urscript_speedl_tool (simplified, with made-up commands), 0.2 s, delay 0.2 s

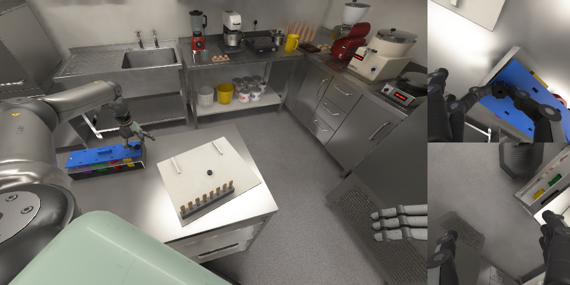R 415 384 82, 0 100 0, -90 0 43, 126, tips 0 -75 145, 23 74 147, 0 74 147, -23 74 147. L -387 643 571, 0 100 -1, -64 0 -77, 21, tips 0 22 145, 23 -82 143, 0 -17 146, -23 -77 145. Base. Head 25 47. Camera 751, 0 74 68, 100 0 0

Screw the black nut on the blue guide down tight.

right: speedl(in_tool([0.000, 0.000, 0.000, 0.00, 0.00, 0.00]), a=5)
right: rq_move(0)
right: set_thumb([0.000, 0.000, 0.000])
right: set_index([0.000, 0.000, 0.000])
right: set_middle([0.000, 0.000, 0.000])
right: set_ring([0.000, 0.000, 0.000])
left: speedl(in_tool([0.008, 0.001, 0.000, 0.00, 0.00, 2.07]), a=5)
left: rq_move(243)
left: set_thumb([0.000, 0.000, 0.000])
left: set_index([0.000, 0.005, 0.002])
left: set_middle([0.000, 0.000, 0.000])
left: set_ring([0.000, 0.000, 0.000])
set_base([0.000, 0.000, 0.00])
set_head([0.00, 0.00])
